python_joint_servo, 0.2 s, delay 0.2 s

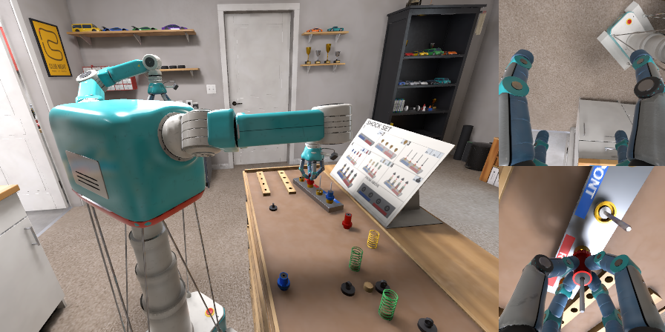R joints 68 74 -73 92 -87 79 90, 481 -410 938, -1 0 -100, -52 85 1, 14, tips 0 -13 122, 14 0 121, 0 14 122, -13 0 121. L joints 96 85 -64 113 -63 104 -36, 368 328 1179, -1 0 -100, 0 -100 0, 126, tips 0 73 123, 73 0 123, 0 -73 123, -73 0 123. Torso joints 468. Base. Camera -344 -677 1327, 77 52 -37, 55 -83 -4
right.servo_j([1.194, 1.298, -1.279, 1.599, -1.522, 1.376, 1.571])
right.gripper.move(0.014)
right.move_thumb(0.000, -0.013, 0.122)
right.move_index(0.014, 0.000, 0.121)
right.move_middle(0.000, 0.014, 0.122)
right.move_ring(-0.013, 0.000, 0.121)
left.servo_j([1.673, 1.491, -1.115, 1.979, -1.099, 1.813, -0.634])
left.gripper.move(0.126)
left.move_thumb(0.000, 0.073, 0.123)
left.move_index(0.073, 0.000, 0.123)
left.move_middle(0.000, -0.073, 0.123)
left.move_ring(-0.073, 0.000, 0.123)
torso.move(0.468)
base.move(0.000, 0.000, 0.000)

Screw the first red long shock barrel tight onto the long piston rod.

right.servo_j([1.192, 1.294, -1.272, 1.601, -1.530, 1.383, 2.437])
right.gripper.move(0.001)
right.move_thumb(0.000, -0.002, 0.116)
right.move_index(0.001, 0.000, 0.114)
right.move_middle(0.000, -0.002, 0.112)
right.move_ring(0.000, 0.000, 0.114)
